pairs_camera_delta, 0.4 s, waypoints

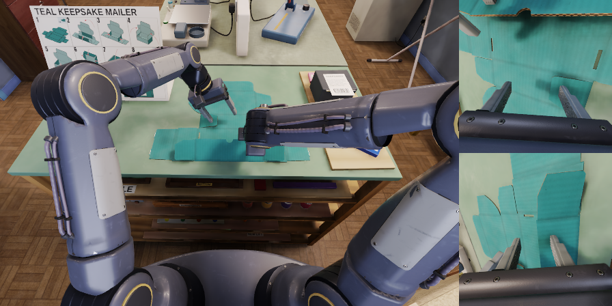R 69 -47 674, 1 1 100, -2 100 -1, 49. L -26 -128 749, 42 53 74, -91 24 35, 79. Base. Head 0 54. Camera 576, 0 -58 -81

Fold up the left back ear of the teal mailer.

R: position x=+0 y=+1 z=+3 rotation rx=+0.1 ry=+0.1 rz=+0.0 grip=+1 | L: position x=-27 y=-14 z=-28 rotation rx=-0.1 ry=-2.0 rz=+1.5 grip=+3
